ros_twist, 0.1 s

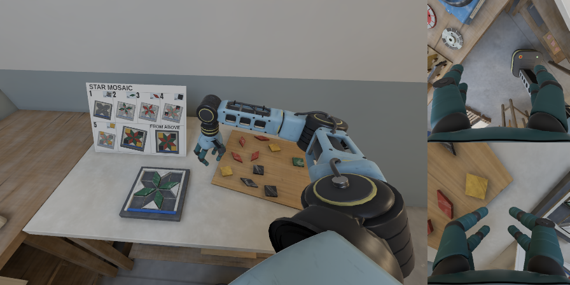R 461 -322 936, 0 0 -100, 18 98 0, 33, tips 19 -25 131, 19 24 131, -19 25 131, -19 -24 131. L 353 441 1158, 0 0 -100, 0 -100 0, 112, tips 19 66 131, 19 -66 131, -19 -66 131, -19 66 131. Base. Head -40 44. Camera 116 -52 1442, 55 -46 -70, -64 -77 0

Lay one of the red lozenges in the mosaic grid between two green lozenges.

right_twist: {linear: {x: -0.041, y: -0.224, z: -0.022}, angular: {x: 0.01, y: -0.09, z: 0.19}}
right_gripper: {position: 0.034}
right_thumb: {thumb_x: 0.000, thumb_y: 0.000, thumb_z: 0.000}
right_index: {index_x: 0.000, index_y: 0.000, index_z: 0.000}
right_middle: {middle_x: 0.000, middle_y: 0.000, middle_z: 0.000}
right_ring: {ring_x: 0.000, ring_y: 0.000, ring_z: 0.000}
left_twist: {linear: {x: 0.000, y: 0.000, z: 0.000}, angular: {x: 0.00, y: 0.00, z: 0.00}}
left_gripper: {position: 0.112}
left_thumb: {thumb_x: 0.000, thumb_y: 0.000, thumb_z: 0.000}
left_index: {index_x: 0.000, index_y: 0.000, index_z: 0.000}
left_middle: {middle_x: 0.000, middle_y: 0.000, middle_z: 0.000}
left_ring: {ring_x: 0.000, ring_y: 0.000, ring_z: 0.000}
cmd_vel: {linear: {x: 0.000, y: 0.000}, angular: {z: 0.00}}
head: {pan: 0.00, tilt: 0.00}
